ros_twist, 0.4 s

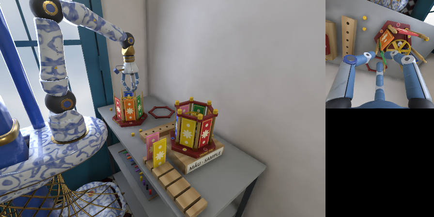R 408 39 235, 1 -4 -100, 24 97 -4, 25, tips 0 -21 147, 17 10 146, -18 10 147. Base. Camera 55 -745 542, 52 72 -46, 81 -58 2

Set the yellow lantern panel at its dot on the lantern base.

twist: {linear: {x: -0.047, y: -0.226, z: -0.011}, angular: {x: 0.03, y: 0.00, z: 0.16}}
gripper: {position: 0.025}
thumb: {thumb_x: 0.000, thumb_y: 0.000, thumb_z: 0.000}
index: {index_x: 0.000, index_y: 0.000, index_z: 0.000}
middle: {middle_x: 0.000, middle_y: 0.000, middle_z: 0.000}
cmd_vel: {linear: {x: 0.000, y: 0.000}, angular: {z: 0.000}}
